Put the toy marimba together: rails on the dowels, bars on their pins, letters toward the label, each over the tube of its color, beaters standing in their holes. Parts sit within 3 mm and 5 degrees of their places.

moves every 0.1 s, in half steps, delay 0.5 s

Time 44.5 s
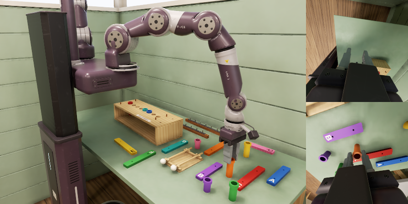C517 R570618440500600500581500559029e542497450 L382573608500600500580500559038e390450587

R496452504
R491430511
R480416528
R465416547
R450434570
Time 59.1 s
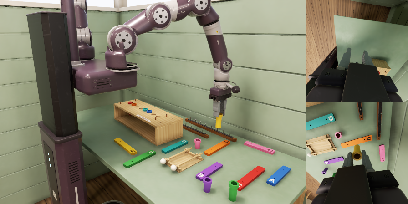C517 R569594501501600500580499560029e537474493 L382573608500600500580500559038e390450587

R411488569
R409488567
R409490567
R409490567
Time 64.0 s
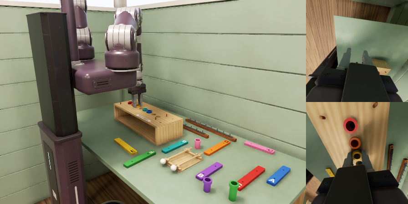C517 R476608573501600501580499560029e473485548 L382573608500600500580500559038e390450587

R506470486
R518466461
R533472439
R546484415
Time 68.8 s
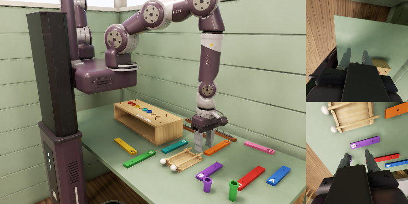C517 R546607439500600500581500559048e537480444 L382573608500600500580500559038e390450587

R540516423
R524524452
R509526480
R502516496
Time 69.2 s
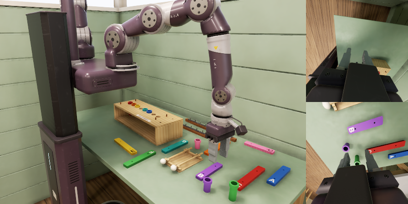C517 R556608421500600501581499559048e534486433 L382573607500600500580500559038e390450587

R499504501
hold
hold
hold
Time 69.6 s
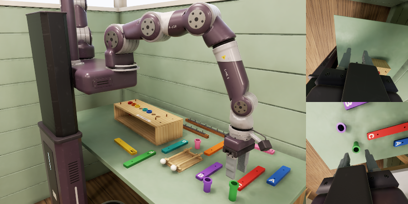C517 R563612407500600501581499559048e534495429 L382573607500600500580500559038e390450587

hold
R500498503
R498498504
hold
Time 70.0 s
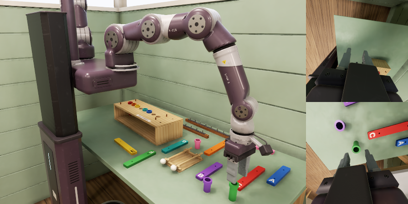C517 R563613407500600500581500559048e534496429 L382573608500600500580500559038e390450587

hold
hold
R494514503
R490528504
R491534503
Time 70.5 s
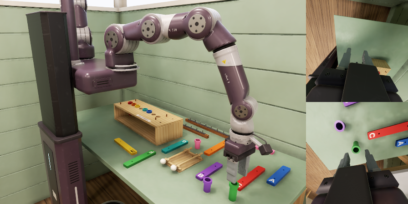C517 R563613408501600500581500559048e534496429 L382573607500600500580500559038e390450587

R496530501
R499518501
hold
hold
R499498501500500500460
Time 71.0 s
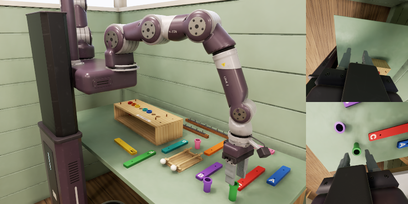C517 R562618408500600500581500559048e534500428 L382573607500600500580500559038e390450587

R499500501500500500460
R499500501500500500460
R499498501500500500490
R499498501500500500490
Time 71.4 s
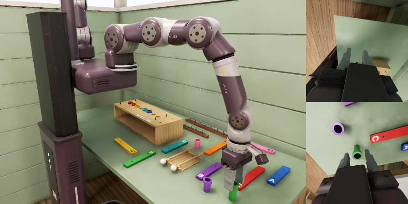C517 R562621408500600500581500559048e535502428 L382573607500600500580500559038e390450587

R500500500500500500490
hold
hold
hold
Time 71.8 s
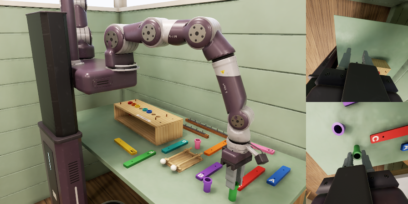C517 R562621408500600500581500559029e535502428 L382573607500600500580500559038e390450587

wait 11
R500490500
R499476501
R498454504
R494434511
R485420528
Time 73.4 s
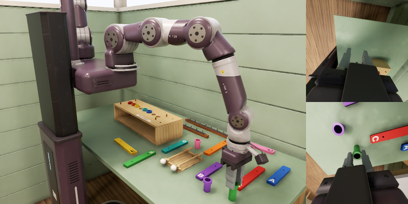C517 R562621408500600500581500559029e535502428 L382573608500600500580500559038e390450587

R475416549
R464432570
R456452584
R453472592
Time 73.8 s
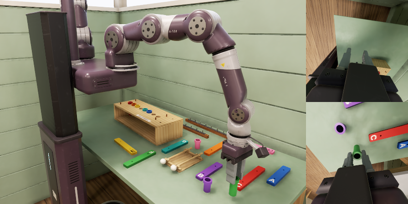C517 R562612409501600500581499559029e534493429 L382573607500600500580500559038e390450587

R451484596
R450490598
R450490598
R450490598
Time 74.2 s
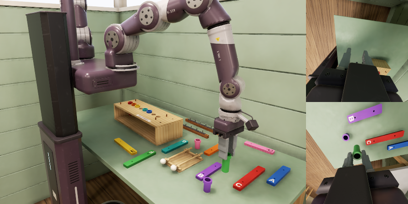C517 R554597425501600499581499559029e532476437 L382573608500600500580500559038e390450587

R451490596
R451490596503500500500
R451490596
R450490598
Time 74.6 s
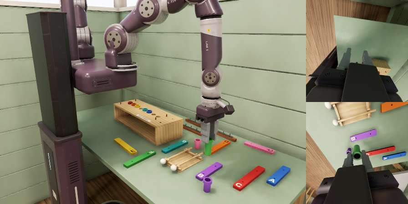C517 R543595446501600500581499559029e533469449 L382573608500600500580500559038e390450587

R451490596
R450490598
R448492596
R448492596
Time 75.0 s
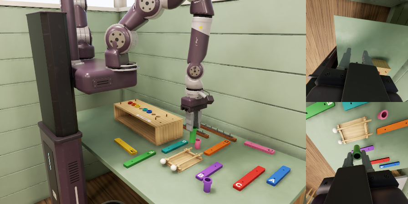C517 R533593467501600500581499559029e533466465 L382573608500600500580500559038e390450587

R450490595
R451490596
R450490598504498502500
R450490598
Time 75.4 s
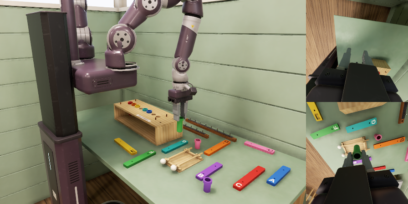C517 R522591488501600499581500559029e530464488 L382573608500600500580500559038e390450587

R450490595504500502500
R451490594
R451490596
R451492596
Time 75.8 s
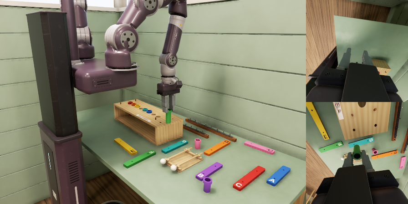C517 R513589506502600499580499559029e517462511 L382573608500600500580500559038e390450587

R452490595
R452488595
R452486601
R452488604
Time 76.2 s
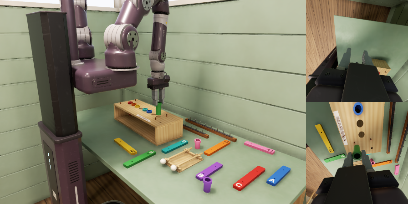C517 R501587529502600500580498559029e500460525 L382573608500600500580500559038e390450587

R452494598
R456514578
R467528561
R482534534
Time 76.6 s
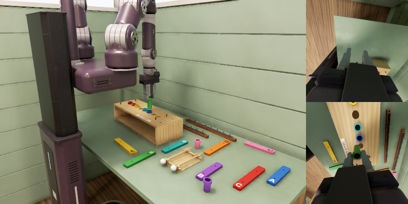C517 R492586547501600500580499559029e487460534 L382573608500600500580500559038e390450587

R494532511
R500520500
hold
hold
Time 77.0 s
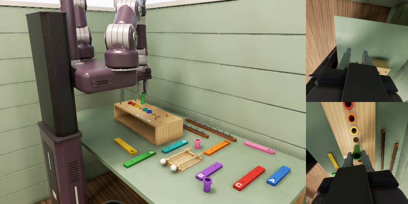C517 R483588564502600500580498559029e478465540 L382573608500600500580500559038e390450587

hold
hold
hold
R502500496
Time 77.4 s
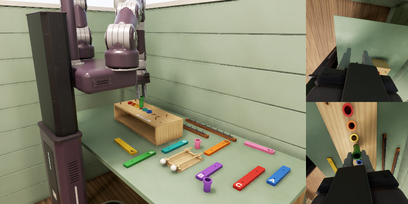C517 R482593566502600501580498559029e477469542 L382573608500600500580500559038e390450587

hold
hold
R500498497
hold
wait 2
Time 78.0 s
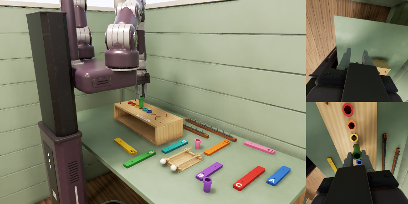C517 R482593566502600501580498559029e477469542 L382573608500600500580500559038e390450587

hold
R499506496
R497512494
R497512494
R499508496
R500506497
R500510497
R500518497
R500528497
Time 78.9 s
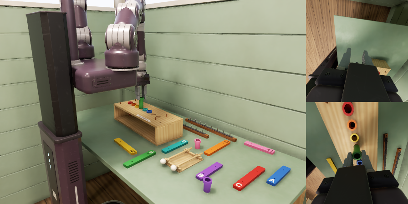C517 R482595565502600501580498559029e477471543 L382573608500600500580500559038e390450587

R500540497
R500546497
R500538497
R500524497
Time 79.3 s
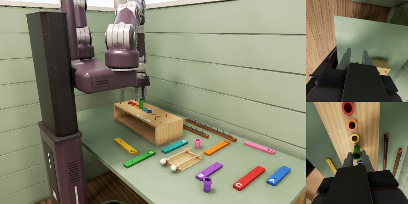C517 R482598565502600501580498559029e477473544 L382573608500600500580500559038e390450587

hold
hold
R500498497
hold
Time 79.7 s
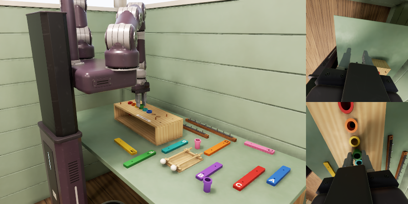C517 R482607565502600500580498559029e478481548 L382573608500600500580500559038e390450587

R500500497500500500510
R500500497500500500508
hold
hold
R499496499
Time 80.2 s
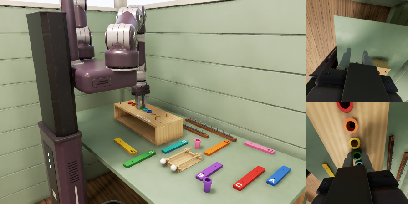C517 R482608565502600501580498559029e478483548 L382573608500600500580500559038e390450587

R499484499
R502472496
R506454486
R512442469
R525450440
R534466420500500500500
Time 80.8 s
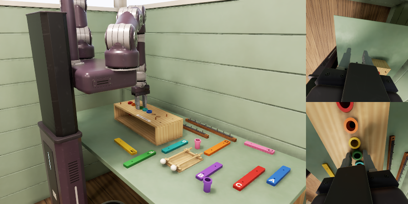C517 R482608565502600501580498559037e478482548 L382573608500600500580500559038e390450587

R524484441
R509494478
Re493504479
Re494506476
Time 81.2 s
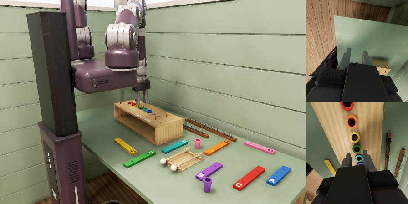C517 R485597559502600501580498560037e480471543 L382573608500600500580500559038e390450587

Re494506476
hold
hold
hold
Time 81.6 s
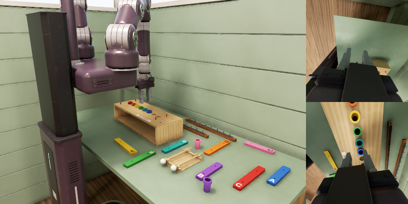C517 R488595552502600501580498559037e483468539 L382573608500600500580500559038e390450587

hold
hold
hold
hold
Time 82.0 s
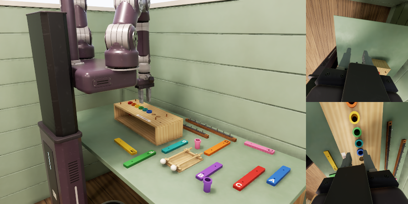C517 R488595552502600501580498560037e483469536 L382573608500600500580500559038e390450587

hold
hold
R505500485501500501511
R521500447
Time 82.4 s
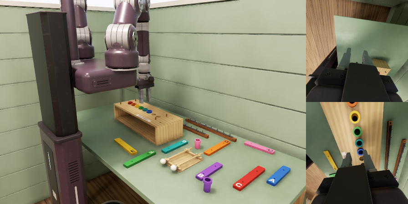C517 R488595552502600501580498559037e483469536 L382573608500600500580500559038e390450587

R537502412
R545502396
R545502394499500499500
R544504395
R543504398
